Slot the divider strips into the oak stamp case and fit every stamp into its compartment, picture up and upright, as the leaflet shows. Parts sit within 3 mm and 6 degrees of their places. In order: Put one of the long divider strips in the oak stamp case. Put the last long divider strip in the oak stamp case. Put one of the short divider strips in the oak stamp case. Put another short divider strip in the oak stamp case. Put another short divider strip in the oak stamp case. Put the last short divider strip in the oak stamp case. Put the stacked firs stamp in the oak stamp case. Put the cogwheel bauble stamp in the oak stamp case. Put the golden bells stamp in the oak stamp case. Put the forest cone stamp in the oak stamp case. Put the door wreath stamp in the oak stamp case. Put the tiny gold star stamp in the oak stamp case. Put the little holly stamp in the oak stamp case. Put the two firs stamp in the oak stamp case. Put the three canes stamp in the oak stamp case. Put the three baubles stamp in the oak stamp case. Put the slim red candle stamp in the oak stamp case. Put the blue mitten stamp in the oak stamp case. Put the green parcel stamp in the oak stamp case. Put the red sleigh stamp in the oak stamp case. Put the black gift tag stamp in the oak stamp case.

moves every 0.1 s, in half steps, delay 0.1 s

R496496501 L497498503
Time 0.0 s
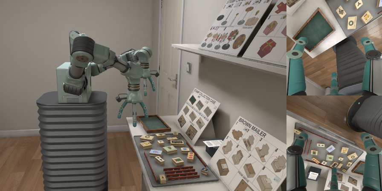C514 R496606561500600500489500599142t500418647i571541647m429541647e442516525 L508593660500600500511500401142t500582647i571459647m429459647e484545725

B501499504
B502498515
R499498503 B504496530
B505494545
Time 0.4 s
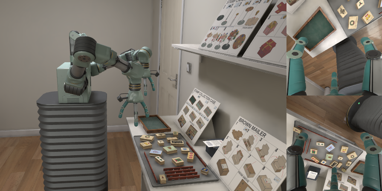C514 R498605563500600500486500599142t500418647i571541647m429541647e444516525 L508593662500600500514500401142t500582647i571459647m429459647e484545726

B507492558
B509491568
B510491574
B510490577
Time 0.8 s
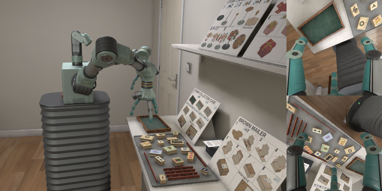C514 R514606579500600500470500595142t500418647i571541647m429541647e466516532 L508593678500600500530500405142t500582647i571459647m429459647e473545736

B510490577
B510490573
B509492565
B507493555
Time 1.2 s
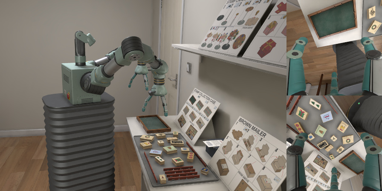C514 R530606602500600500450500587142t500418647i571541647m429541647e493516546 L503593698500600500550500413142t500582647i571459647m429459647e457545747

B505495543
L496496499 B503496528
B501498512
hold
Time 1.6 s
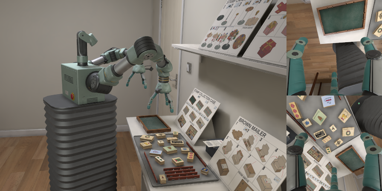C514 R536606615500600500441500581142t500418647i571541647m429541647e507516557 L498593707500600500559500419142t500582647i571459647m429459647e445545752

hold
hold
hold
hold
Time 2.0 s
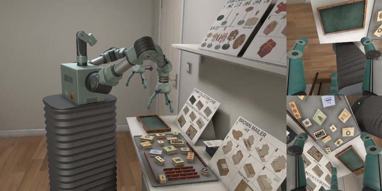C514 R536606615500600500441500581142t500418647i571541647m429541647e508516557 L498593707500600500559500419142t500582647i571459647m429459647e445545752

R494498487500496500500t500508500i493496500m507496500 L491498505500498500500
R488498470500492500500t500512500i490494500m510494500 L484498508500496500500
R481500441500482500500t500511500i490495500m510495500 L468496513500492500500
R472502415500470500500t500508499i491495499m509495499 L454496520500488500500
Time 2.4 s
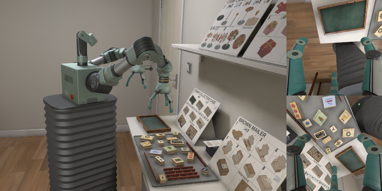C514 R536606612500600500439500579128t500428647i562536647m438536647e507517556 L498593708500600500560500420142t500582647i571459647m429459647e445545752

R465510387500454500500t500506500i491495500m509495500 L439496531500482500500
R460516368500440500500t500505500i491494500m509494500 L427498539500478500500
R456528354499426498500t500506500i490494500m510494500 L415498547500472500500
R455538351497418499500t500507500i490494500m510494500e396510423 L404498553500470500500
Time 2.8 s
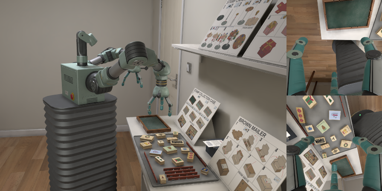C514 R531608595500600501422499562106t500436647i552530647m448530647e497521541 L489593712500600500567500426142t500582647i571459647m429459647e439546758

R455550351497416499500t500508500i490494500m510494500 L395498558500466500500
R455560353498418501500t500508500i490494500m510494500 L387498560500466500500
R457572358498422501500t500508500i490494500m510494500 L382498564500464500500
R459584364498430501500t500508500i489494500m511494500 L380498565500462500500
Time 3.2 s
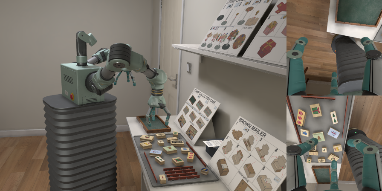C514 R525616572500600501402500522081t500446647i539523647m461523647e480523530 L472593721500600500579500439142t500582647i571459647m429459647e424548768

R463598375497440499500t500508500i489494500m511494500 L378498566500460500500
R467608389497450499500t500511500i489494500m511494500 L378498566501460502500e370520539
R472614410497464499500t500512500i489494500m511494500 L378498566499462503500e365520530
R479612429497474499500t500512500i489494500m511494500 L382498564499464503500e364522522
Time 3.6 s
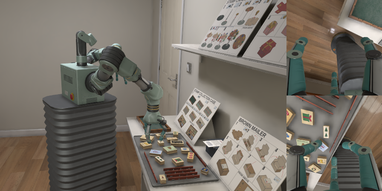C514 R519632552500600501401500489054t500458647i527515647m473515647e473526525 L454593732501600500591499458142t500582647i571459647m429459647e404550776

R484602453t500512500i490494500m510494500 L385500561501464502500
R488588470498492501500t500513500i495497500m505497500 L393498559500466500500
R493568485t500513500i496498500m504498500 L402498554500468500500
R494550494500498500500t500507500i498499499m502499499 L410498547500472500500
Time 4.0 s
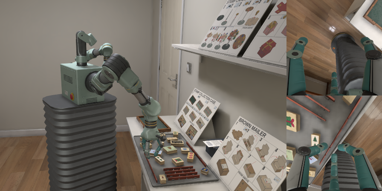C514 R517648544500600500402500480028t500474647i517510647m483510647e477534522 L436593742500600500597499476142t500582647i571459647m429459647e382554779

R497528499t500506497i489493495m511493495 L423500540501476502500
Rt500504500i499499500m501499500 L434498535501480502500
Rt500506498i494497497m506497497 L451498525501486502500
Rt500511495i489494493m511494493 L466498518500490500500
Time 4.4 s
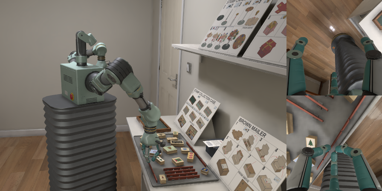C514 R517653544500600500402500480014t500482646i511506645m489506645e480538521 L424593748500600499599500489142t500582647i571459647m429459647e366556777

Rt500499500i501501500m499501500 L480498509
Rt500497503i507504504m493504504
R497498499
hold
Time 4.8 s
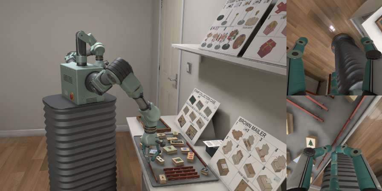C514 R517653544500600500402500480013t500483646i512507645m488507645e480539521 L421593750500600499600500492142t500582647i571459647m429459647e360557776

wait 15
R497496499 L496496499
L494496500
hold
hold
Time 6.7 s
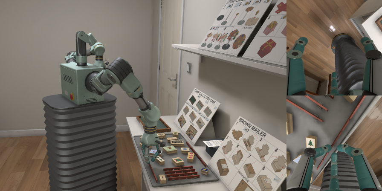C514 R517653544500600500402500480018t500483647i514508647m486508647e480538521 L421592750500600499600500492142t500582647i571459647m429459647e360557776

hold
hold
R498504501
R499514503499500498500
R499524503
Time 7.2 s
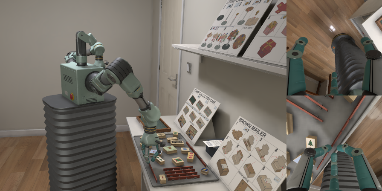C514 R517654544500600500402500480018t500483647i514508647m486508647e480538521 L421592750500600499600500492142t500582647i571459647m429459647e360557776

R499530503
R498530501
R498526501
hold
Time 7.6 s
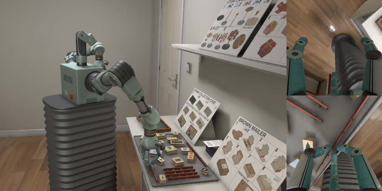C514 R517658544500600500402500480018t500483647i514508647m486508647e483541521 L421592750500600499600500492142t500582647i571459647m429459647e360557776

R498508501
hold
hold
hold
Rt500505500i496498500m504498500
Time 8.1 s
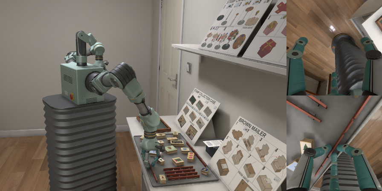C514 R517660544500600500402500480018t500483647i514508647m486508647e484543521 L421592750500600499600500492142t500582647i571459647m429459647e360557776

Rt500506500i495497500m505497500
Rt500506500
Rt500506500i495497500m505497500
Rt500501499i495497499m505497499
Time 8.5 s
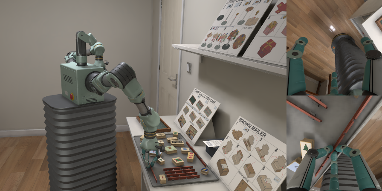C514 R517660544500600500402500480008t500488647i510506647m490506647e484543521 L421592750500600499600500492142t500582647i571459647m429459647e360557776

Ri494496499m505496499
R497498499t500505498i497498498m503498498
Rt500510497i495496497m505496497
R499496498t500512496i493495495m508495495
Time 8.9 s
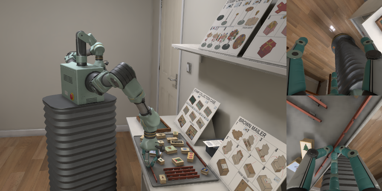C514 R517660544500600500402500480004t500488648i507505647m493505647e484543521 L421592750500600499600500492142t500582647i571459647m429459647e360557776

R499482498i493494495
R499464503t500509496i493493495m507493495
R497436516i493494495m508494495
R497414537500498500500
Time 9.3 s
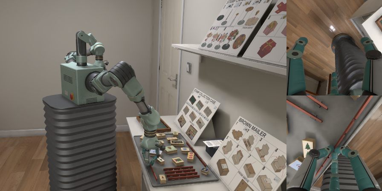C514 R517658544500600500402500480002t500490648i506506647m493506647e483542521 L421592750500600499600500492142t500582647i571459647m429459647e360557776

R501414580500484500500
R504426619500468500500
R512454652500444500500
R519476664500424500500
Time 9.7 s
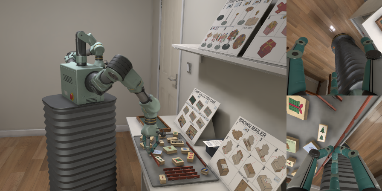C514 R517645557501600500404501470002t500490648i506506646m494506647e481535523 L420592750500600500600500492142t500582647i571459647m429459647e360557776

R521492666500410500500
R520498662500404500500e607624524 L499498498
R514498651500404500500
R509496640500408500500
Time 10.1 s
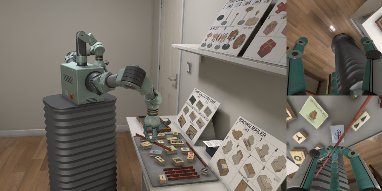C514 R521644583500600499429500429002t500490648i506506646m494506647e496546527 L421592750500600499600500492142t500582647i571459647m429459647e360557776

R504496632500410500500e582714551
R500498628502410499500
R497496632502406499500
R493496633500402500500
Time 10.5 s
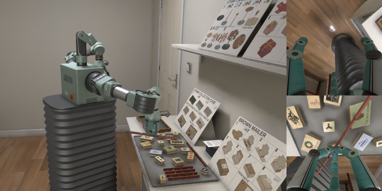C514 R522644604500600500472500404002t500490648i506506646m494506647e509577533 L421592750500600500600500492142t500582647i571459647m429459647e360557776

R487496633498398501500
R484496630498396501500
R483496626500396500500
R484496623500398500500
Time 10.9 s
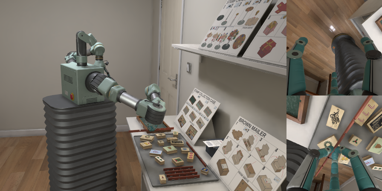C514 R521644625500600500527500404002t500490648i506506646m494506647e522596554 L421592750500600499600500492142t500582647i571459647m429459647e360557776

R486496623500398500500
R489498626500398500500e552482637
R492498629500398500500e543478637
R496498634502398499500e534474640
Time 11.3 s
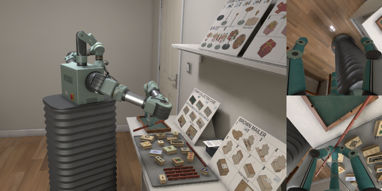C514 R519644643500600499569500428002t500490648i506506646m494506647e532598575 L421592750500600499600500492142t500582647i571459647m429459647e360557776

R499498644502398499500e524478648
R500496652502400499500e515476653
R501498656502406499500e503476657
R500504652502414499500
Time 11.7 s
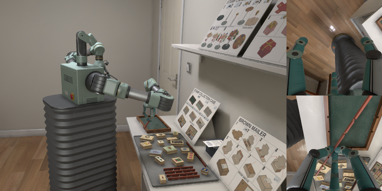C514 R519644669500600499598500482002t500490648i506506646m494506647e537593598 L421593750500600499600500492142t500582647i571459647m429459647e360557776

R500512635502430499500
R501522611502446499500
R501530580502464499500
R499532549502478499500
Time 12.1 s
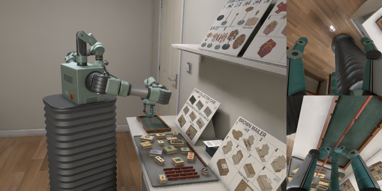C514 R519646690500600499598500520002t500490648i506506646m494506647e535590620 L421593751500600499600500492142t500582647i571459647m429459647e360557776

R499530523
R498522507
R500514500
R499508498
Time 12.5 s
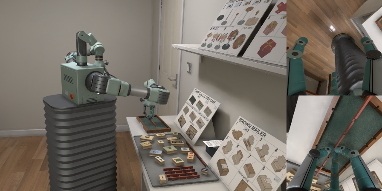C514 R519651695500600500596500527002t500490648i506506646m494506647e534592626 L421592750500600499600500492142t500582647i571459647m429459647e360557776

R499504498
hold
hold
hold
hold
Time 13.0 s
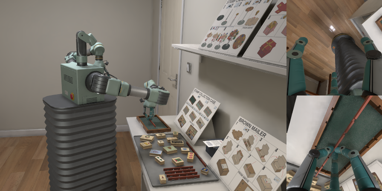C514 R519652695500600500596500527002t500490648i506506646m494506647e533593626 L421593750500600499600500492142t500582647i571459647m429459647e359557776

hold
R501498496
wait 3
R501500496497500505500
R503504495494500508500
R504508494492500513500
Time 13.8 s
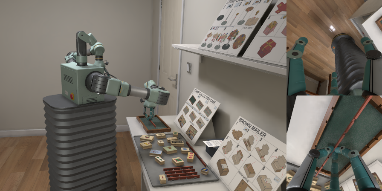C514 R520652695499600499596501527002t500490648i506506646m494506647e533593626 L421593750500600499600500492142t500582647i571459647m429459647e360557776

R503512497492500515500
R503512497
R501510497
hold
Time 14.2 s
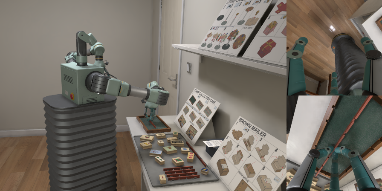C514 R520654694492600496596509526002t500490648i506506646m494506647e533594627 L421593750500600499600500492142t500582647i571459647m429459647e360557776

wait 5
R497498499
hold
R497500499
R499502496
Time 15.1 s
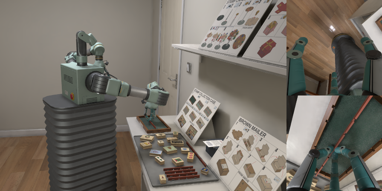C514 R520655694492600496596509526002t500490648i506506646m494506647e533594627 L421593750500600499600500492142t500582647i571459647m429459647e360557776

R499506496
R499508496
R499510498
R499510498
